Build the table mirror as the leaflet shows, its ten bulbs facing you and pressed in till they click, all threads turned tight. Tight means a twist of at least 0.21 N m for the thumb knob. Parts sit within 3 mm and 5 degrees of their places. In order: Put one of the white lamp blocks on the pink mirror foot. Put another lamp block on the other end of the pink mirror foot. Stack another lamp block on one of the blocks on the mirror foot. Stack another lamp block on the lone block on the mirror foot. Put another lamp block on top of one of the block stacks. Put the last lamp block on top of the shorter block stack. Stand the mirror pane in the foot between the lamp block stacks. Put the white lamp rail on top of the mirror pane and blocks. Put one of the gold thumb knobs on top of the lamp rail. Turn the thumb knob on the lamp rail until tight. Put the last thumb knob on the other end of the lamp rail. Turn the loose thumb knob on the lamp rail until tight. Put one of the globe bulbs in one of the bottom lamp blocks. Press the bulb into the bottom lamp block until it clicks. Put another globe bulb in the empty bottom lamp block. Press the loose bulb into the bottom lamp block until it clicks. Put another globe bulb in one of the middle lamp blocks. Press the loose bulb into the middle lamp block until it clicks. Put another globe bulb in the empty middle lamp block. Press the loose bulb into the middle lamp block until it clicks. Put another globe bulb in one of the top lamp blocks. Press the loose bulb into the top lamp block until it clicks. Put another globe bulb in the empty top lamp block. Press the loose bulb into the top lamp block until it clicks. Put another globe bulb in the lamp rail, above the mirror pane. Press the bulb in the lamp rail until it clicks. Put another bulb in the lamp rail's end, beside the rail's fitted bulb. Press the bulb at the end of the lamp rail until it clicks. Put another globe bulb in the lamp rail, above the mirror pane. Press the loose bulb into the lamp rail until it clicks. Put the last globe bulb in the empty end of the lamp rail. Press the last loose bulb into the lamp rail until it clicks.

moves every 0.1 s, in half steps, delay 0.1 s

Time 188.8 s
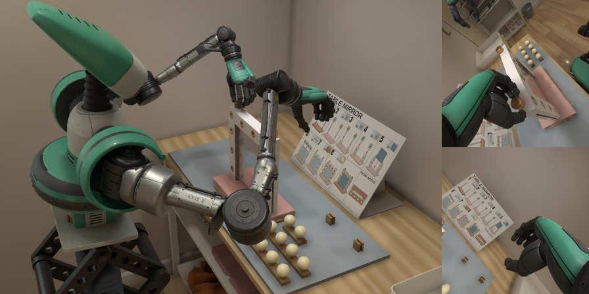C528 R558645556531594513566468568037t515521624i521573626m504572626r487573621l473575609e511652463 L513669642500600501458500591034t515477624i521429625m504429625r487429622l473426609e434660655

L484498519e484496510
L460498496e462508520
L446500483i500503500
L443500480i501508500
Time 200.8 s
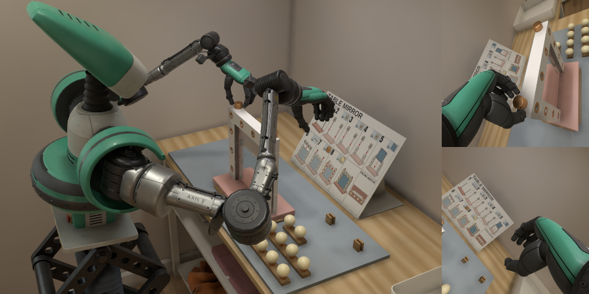C528 R557645557531594513566468568037t515521624i521573626m504572626r487573621l473575609e511652463 L511670640500600501404500529034t515477624i521429626m504428625r487428621l473426609e417664661

L499498497499442497500
L500498500
hold
hold
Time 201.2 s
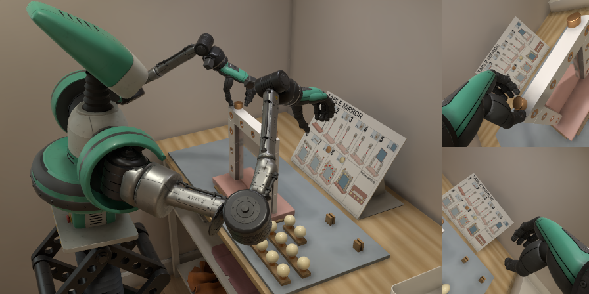C528 R557645556531594513566468568037t515521624i521573626m504572626r487573621l473575609e511652463 L511669640502600501400501504034t515477624i521429625m504428625r487428621l473426609e416663662

hold
L498500499499464502500
L498498499498432499500e512490499
L499498497499430497500
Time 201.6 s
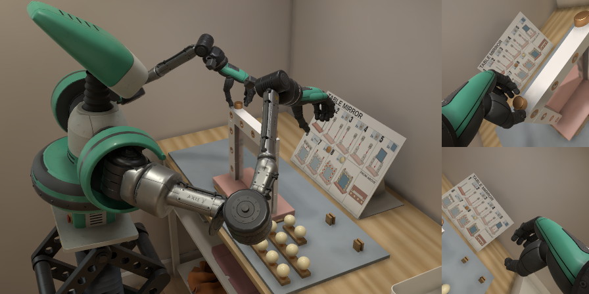C528 R557645557531594513566468568037t515521624i521573626m504572626r487573621l473575609e511652463 L511670640500600500401500489034t515477624i521429625m504428625r487428621l473426609e416663661

L500498500501452498500
L500500500500476500500
hold
hold
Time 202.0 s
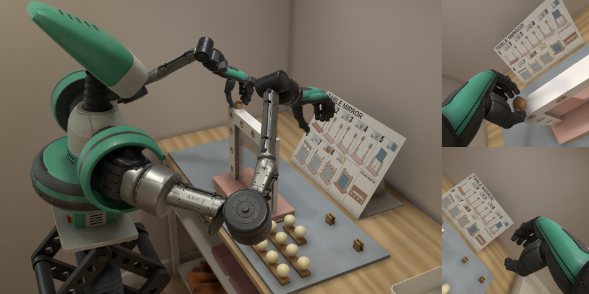C528 R557645557531594513566468568037t515521624i521573626m504572626r487573621l473575609e511652463 L511669640502600501408502461034t515477624i521429626m504428625r487428621l473426609e419662661

hold
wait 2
L496500498500500504500t500497500i500503500m500502500r500503500l500503500
L493502497499498506500t500491500i500509500m500508500r500508500l500508500
Lt500488500i500512500m500511500r500512500l500512500
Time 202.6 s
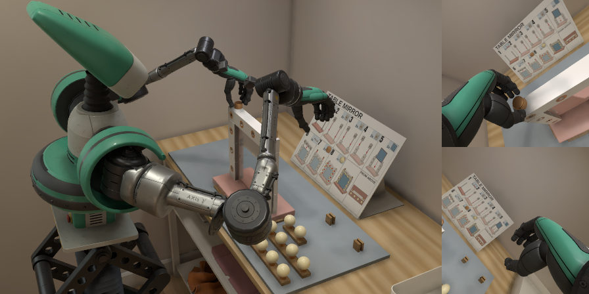C528 R557645557531594513566468568037t515521624i521573626m504572626r487573621l473575609e511652463 L510670640499600500408499461028t515474625i521432626m504431625r487431622l473430609e420662661

L498500499501500503500t500489500i500509500m500511500r500511500l500511500
L498500499t500494498i499506498m500499499r500503500l500503500
Lt502479492i499513495m500502498
L498500499500508500500t504466484i499520492m500506496
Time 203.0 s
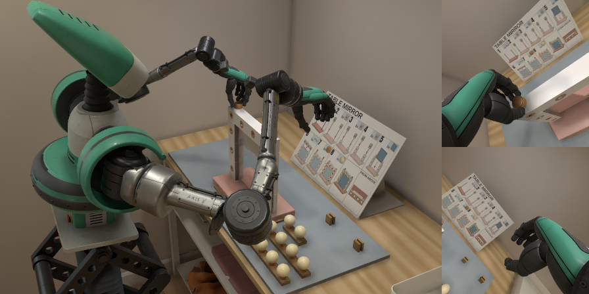C528 R557645557531594513566468568037t515521624i521573626m504572626r487573621l473575609e511652463 L510670639498600501408499461021t515470625i521434626m504434625r487440622l473438609e420662661

L499498502500516500500t504465483i499522491m501509496
L499498502500526500500t504464483i498525491m501512496r500501500l500501500
L502498501500534500500i498526490m501511496r500503500l500503500
L502498501500538500500
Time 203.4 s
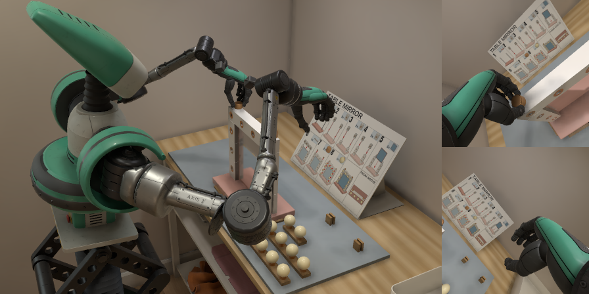C528 R557645557531594513566468568037t515521624i521573626m504572626r487573621l473575609e511652463 L510670640498600501404499472019t517468624i521433626m504435625r487439622l473438609e418662661

L499498502500538500500
L500498500499538502500
L500498500499538502500
L500498500499538502500t501464482
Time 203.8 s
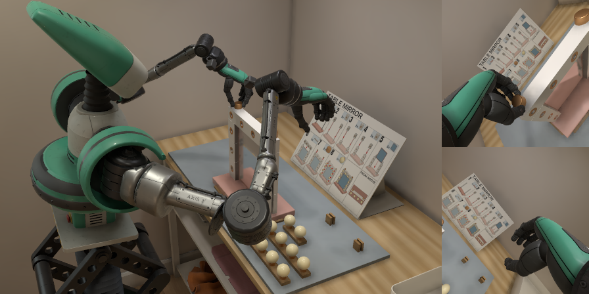C528 R557645557531594513566468568037t515521624i521573626m504572626r487573621l473575609e511652463 L510670640498600501400498502018t518468624i522434626m504436625r487442622l473440609e416663662

L500498500500538500500
L500498500500538500500
L501498498500538500500
L503498499499538502500t500465482
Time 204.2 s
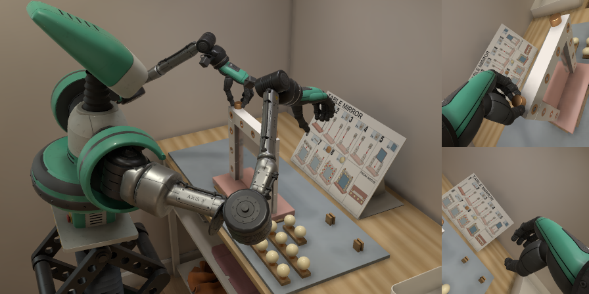C528 R557645557531594513566468568037t515521624i521573626m504572626r487573621l473575609e511652463 L510670640499600501404499527018t518468624i521434626m504436625r487442622l473440609e417663661

L502498501499538502500
L500498500499538502500
L501498498500536500500
L501498498500532500500t499465483
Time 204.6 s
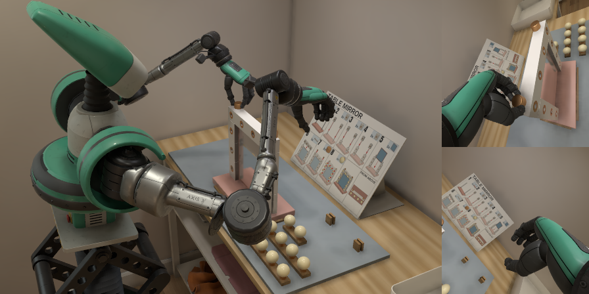C528 R557645557531594513566468568037t515521624i521573626m504572626r487573621l473575609e511652463 L510670640499600501414499551018t518468624i521434626m504437625r487442622l473440609e420663660

L501498498500524500500
L501498498499514502500
hold
L501498498502502501500
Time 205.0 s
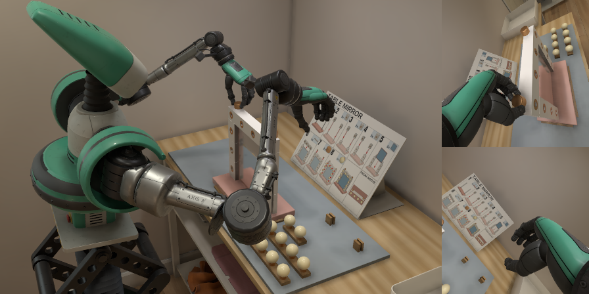C528 R557645557531594513566468568037t515521624i521573626m504572626r487573621l473575609e511652463 L510670640499600500420499560018t518469624i521434626m504437625r487442622l473440609e422663660

hold
Lt497464483
hold
hold
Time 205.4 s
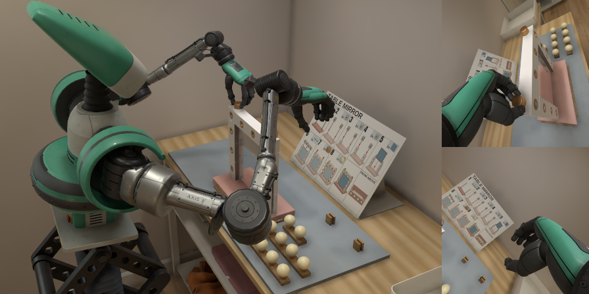C528 R557645557531594513566468568037t515521624i521573626m504572626r487573621l473575609e511652463 L510670640499600501420499560018t518469624i521434626m504437625r487442622l473440609e422663660

L501498498500508500500t501453471i498533485m501513494
L501498498500516500500t502450468i498534484m501514493
L501498498499522502500
L501498498501524503500i497535484
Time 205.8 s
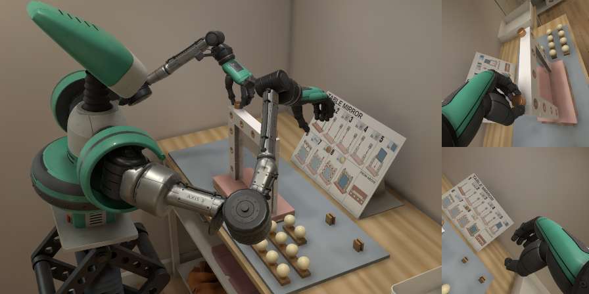C528 R557645557531594513566468568037t515521624i521573626m504572626r487573621l473575609e511652463 L510670640499600501425499566018t517468624i522434626m504436625r487442622l473440609e423663659

L501500498502524501500
L501500498502524501500
L501498498499524502500
L501498498499522502500
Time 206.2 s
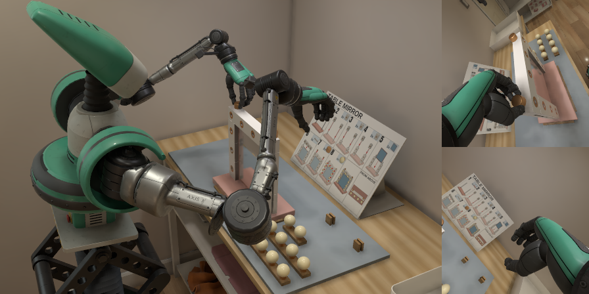C528 R557645557531594513566468568037t515521624i521573626m504572626r487573621l473575609e511652463 L510670640499600501437499577018t517468624i522434626m504436625r487442622l473440609e426663658

L501498498502514501500
L501498498502508501500
hold
hold
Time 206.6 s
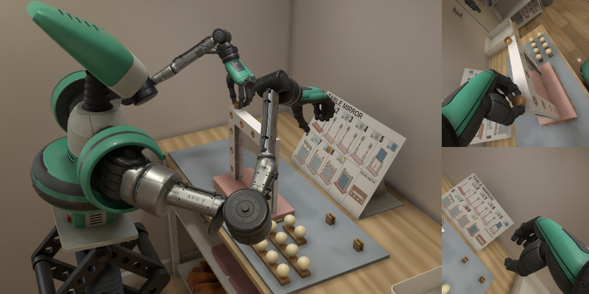C528 R557645557531594513566468568037t515521624i521573626m504572626r487573621l473575609e511652463 L510670640499600501442499581018t518468624i523434626m504436625r487442622l473440609e428662658

hold
Lt498472488i498519494m501508497
Lt500501500i500501500m500501500
Li500499500m500499500r500499500l500499500
Lt500501500i500499500m500498500r500498500l500498500
Lt499500500i500498500m500497500r500497500l500497500
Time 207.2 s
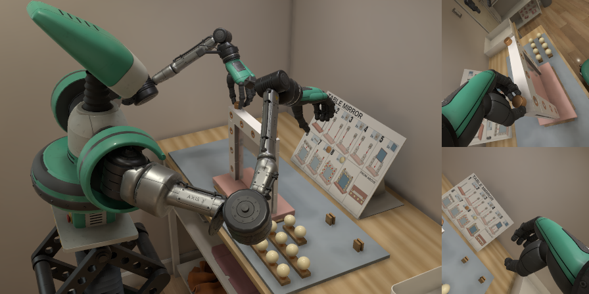C528 R557645557531594513566468568037t515521624i521573626m504572626r487573621l473575609e511652462 L510670640499600501442499581022t519471624i522432626m503436625r487441622l473439609e428662658

Lt499501499i500497500m500497500r500496500l500496500
Lt498509499i500493499m500492500r500488500l500490500
Lt497510499i499496499r500488500l500489500
Lt497506500i499499499m500496500r500492500l500491500
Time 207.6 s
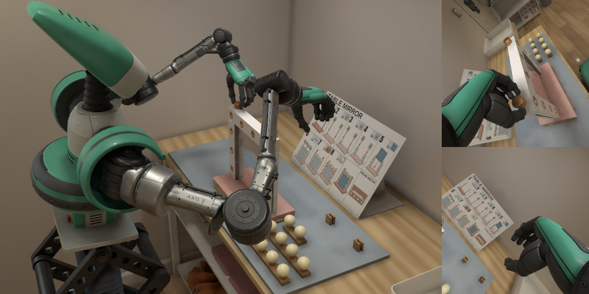C528 R557645557531594513566468568037t515521624i521573626m504572626r487573621l473575609e511652462 L510670640499600501442499582036t517478624i522426626m503428625r487430622l473429609e428662658

Lt498501501
L500486500
L500460500
L498452499t500499500
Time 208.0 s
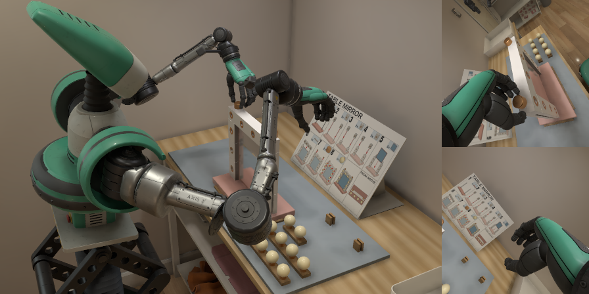C528 R557645557531594513566468568037t515521624i521573626m504572626r487573621l473575609e511652463 L510667640499600501442498582037t515480624i521427625m503427625r487428622l473425609e429661657

L498470499
hold
L500498500
hold
hold
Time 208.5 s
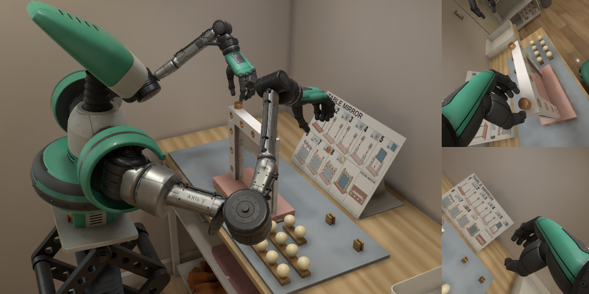C528 R557645557531594513566468568037t515521624i521573626m504572626r487573621l473575609e511652463 L510663640499600501442498582037t515479624i521427625m503427625r487428622l473425609e430659657

B497506500
B492516500
B486528500
B482536500
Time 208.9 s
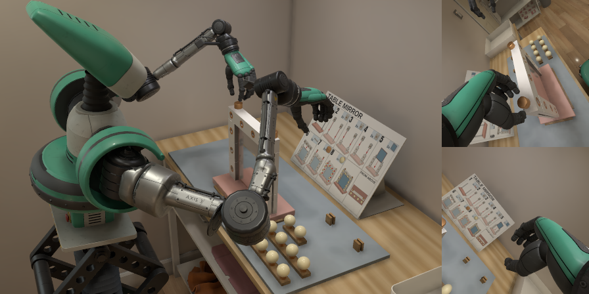C528 R554646559531594514567468568037t515521624i521573626m504572626r487573621l473575609e506652466 L507663643498600501442498582037t515479624i521427625m503427625r487428622l473425609e426659661

B481540501
B481539501
B484533500
B489523500
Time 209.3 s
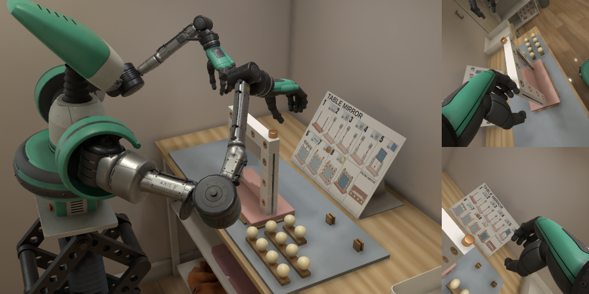C528 R539645572532594513566468568037t515521624i521573626m504572626r487573621l473575609e493652477 L492663656499600501442499581037t515479624i521427625m503427625r487428622l473425609e412659672

hold
hold
hold
hold
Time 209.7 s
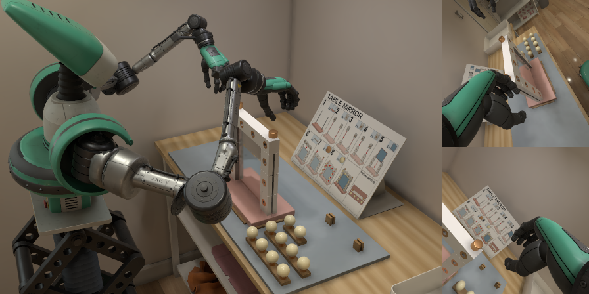C528 R538645573531594513566468568037t515521624i521573626m504572626r487573621l473575609e491652479 L491663657499600501442498581037t515479624i521427625m503427625r487428622l473425609e410659674

hold
hold
hold
hold
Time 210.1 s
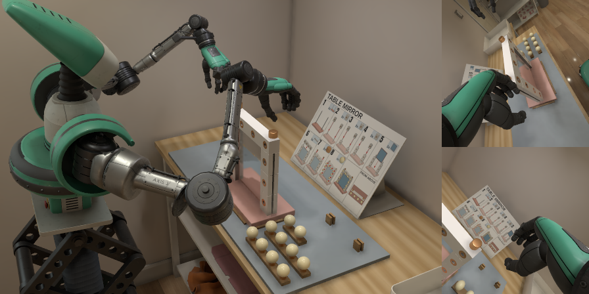C528 R537645574531594513566468568037t515521624i521573626m504572626r487573621l473575609e491652479 L490663657499600501442499581037t515479624i521427625m503427625r487428622l473425609e410659674

hold
hold
hold
Ri500501500
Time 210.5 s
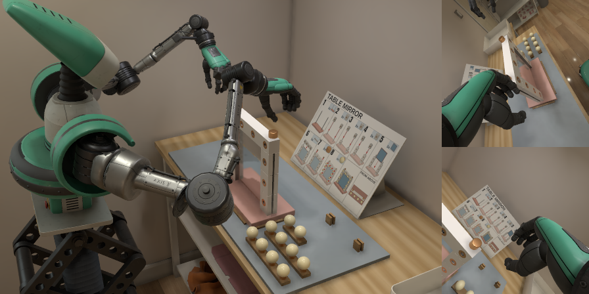C528 R537645573531594514566468568037t515521624i521573626m504572626r487573621l473575609e491652479 L490663657499600501442498581037t515479624i521427625m503427625r487428622l473425609e410659674

Rt500494501i501508501m500505500r501496499
Rt500482502i502520502m500515502r501479487l502487497
Rt500472500i502525500m501526501r502468466l506470483
Rt500474497i502522497m502527499r502474456l506467465
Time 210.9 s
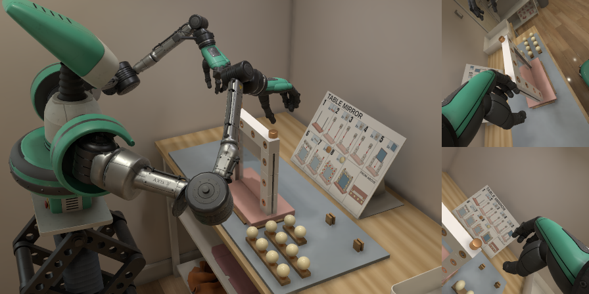C528 R537645573531594514566468568072t515503626i522593628m504587627r488550606l476559604e491652479 L490663657499600501442498581037t515479624i521427625m503427625r487428622l473425609e410659674

Ri501513497m502519498r501490462l503480458
Rr501499482l501494472
Rl500500487
Rr500500498l501500496
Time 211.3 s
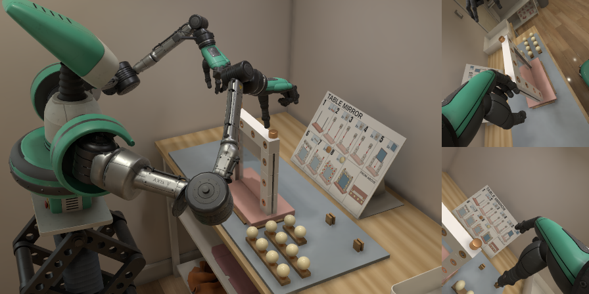C528 R537645573531594514566468568096t515488623i523605625m506606626r490540570l478538563e491652479 L490663657499600501442498581037t515479624i521427625m503427625r487428622l473425609e410659674

Rr500501496l500501497
Rr500500498
Rr500500498
R501512498t500510502i500495501m500495500r500500499 L506498492498492499500t500505500i500495500m501495500r500494500l500494500
R505538494495500502500t500516502i500489501m500489500 L516496476496478500500t500511500i500489500m501490500r500489500l500489500
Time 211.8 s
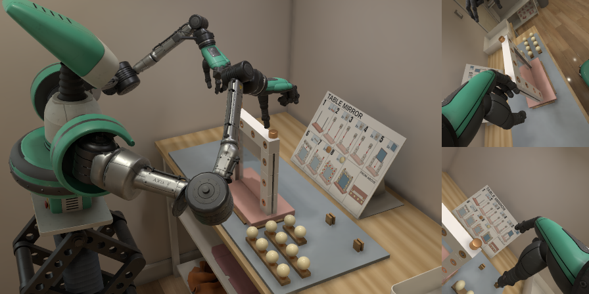C528 R537645573531594514566468568096t515488623i523604625m506606626r490540567l478539560e491652479 L490663657499600501442498581037t515479624i521427625m503427625r487428622l473425609e410659674

R512570488491498505500t500516501i500490500m500489500 L529492456493462501500r500490500
R517598484488498506500t500511500i501494499m500489500 L543490438492446503500
R520614481488498506500t500510500i501493499m500488500 L549490428490436502500
R520620481487498505500t500507500i500490500m500488500 L551492425489432499500
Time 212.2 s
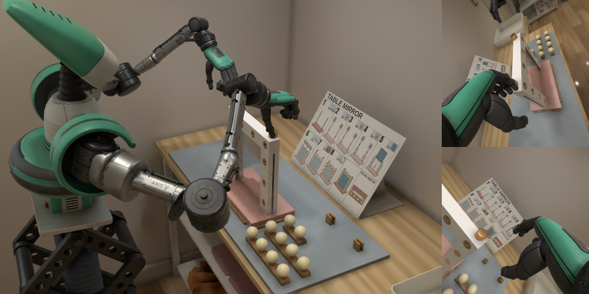C528 R539657571529595509566473570073t515505625i523592626m506594626r490540566l478539560e489656476 L495662649498600497424501566057t515489624i521417625m504417625r487417622l473414609e412660673

R520618481486498507500t500506500i500489500m500488500 L550496426489432499500
R519618483486498507500i500491500m500495500 L550498426488432501500
R520620485486498507500t500503500i500496500m500495500e491522496 L551502425488432501500
R518622491483496508500t500503500i500497500 L551508425488432501500
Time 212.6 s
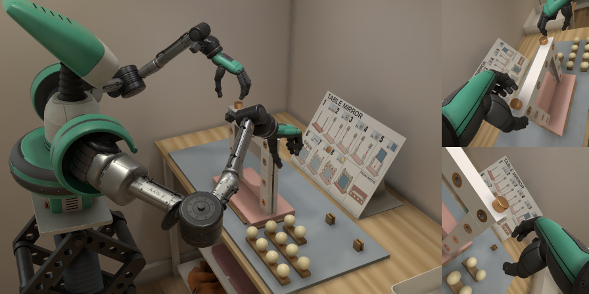C528 R544684567524597499566484573051t515513625i524579626m506580626r490540566l478539560e486663473 L507661632500599488402503519058t515490624i521417625m504417625r487416622l473414609e419660668

R517620497478496509500t500501500m500498500 L551516425488430501500
R513620510472494513500t500506499i500496499m500496499r500500498l501500499 L549520426488432501500
R509618524466494515500t500501500i500500499m500500499r500501500l501500500 L542532436491440500500
R503612535465494514500i500501500m500501500r500500501 L529550456494460499500
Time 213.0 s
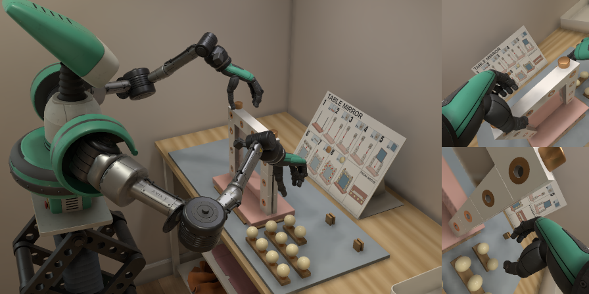C528 R547705566518597486565499576045t515516624i524576625m506577625r490540566l479539559e487668478 L516663619505598483403501477058t515490624i521417625m504417625r487416622l473414609e428660661

R502596534470496512500r500500501 L517560479496478500500
R498574523481498507500 L505556494
R498546508 L498536499
R498520499 L498518499
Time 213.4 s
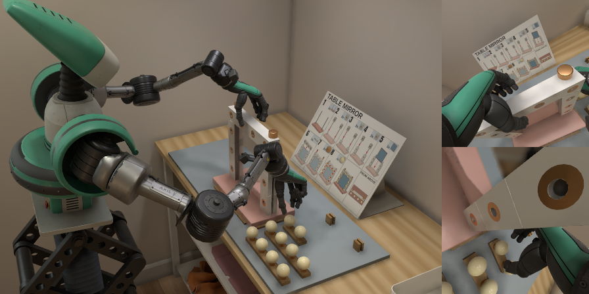C528 R547727572510594467562520576046t515516625i524578625m506578625r490540566l479539560e490674493 L521675613508598481409500459058t515490624i521417625m504417625r487416622l473414609e430665656

hold
R500498500
hold
hold
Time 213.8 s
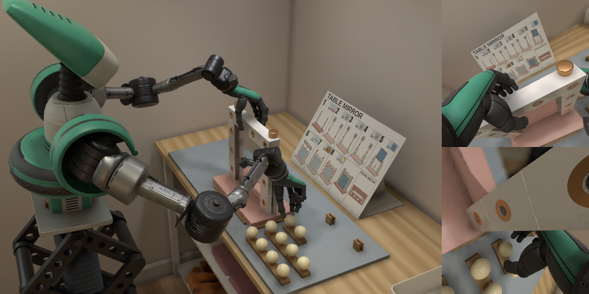C528 R547728571510594467562520576046t515516625i524578625m506578625r490540566l479539560e490675493 L520676613508598481409500459058t515490624i521417625m504417625r487416622l473414609e430666656

hold
L498496499502498501500t500493500i500505500m500505500r500505500l500504500
Lt500488500i500511500m500510500r500511500l500510500e504490502
Re503492499 L498498499501498503500t500487500i500512500m500512500r500512500l500511500
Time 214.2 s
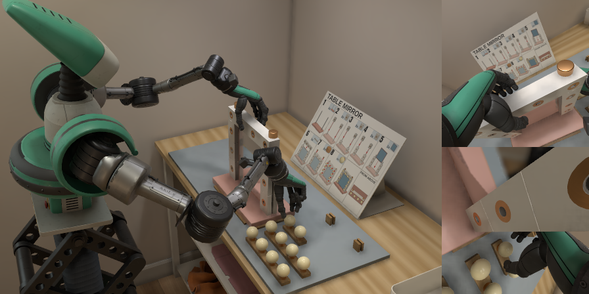C528 R547728572510594467562520576046t515516625i524578625m506578625r490540566l479539560e490675493 L520676613508598482409500458052t515486624i521419625m504420625r487419622l473417609e431665656

L499498502t500493500l499506500
Lt501487497i499506499m500503499r500505500l500505500
Lt503469489i499516496m500507497r500505499l500504500
Lt506453476i499526491m500513495r501508498
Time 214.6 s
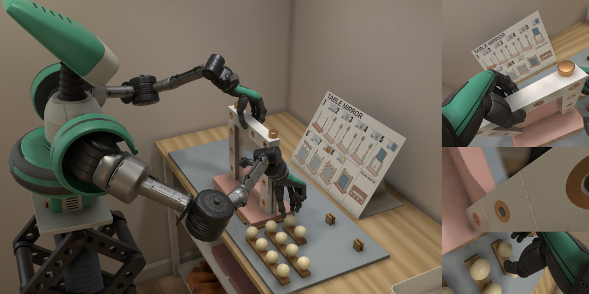C528 R547728572510594467562520576046t515516625i524578625m506578625r490540566l479539560e490674493 L520676613507598482409499458032t515476624i521429625m504428625r487429622l473427609e431664657

Lt507451473i499528490m500515495r501510497
Lt507450471i499531488m500518494l500503500
Lt507451472
Lt506454476i499528490m501516495r501509498
Lt505460481i499524492m501512496r500507498
Lt503466486i499519494m500510497r500506499
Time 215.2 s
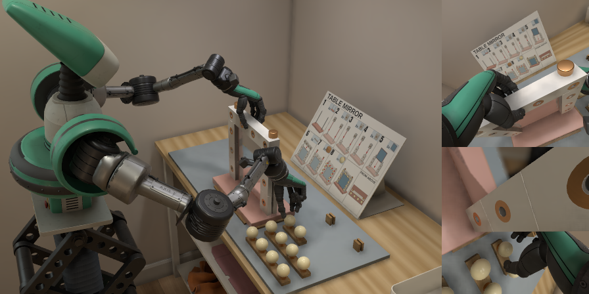C528 R547728572510594467562520576046t515516625i524578625m506578625r490540566l479539560e490674493 L520676613507598482409499458030t515474624i521430625m504429625r487429622l473429610e431664657

Lt502474491i500515496m500508498r500505499
R500502500t500504500i500497500m500497500 Lt501482495i499511498m500506499r501504499
R501514498499498502500t500506500i500495500m500495500 Lt501485496i500509498m500505499l500501500
R501530498501498503500i500495500m500495500 Lt501487497
R500534496t500505500i500495500m500495500 Lt501483496i500510498
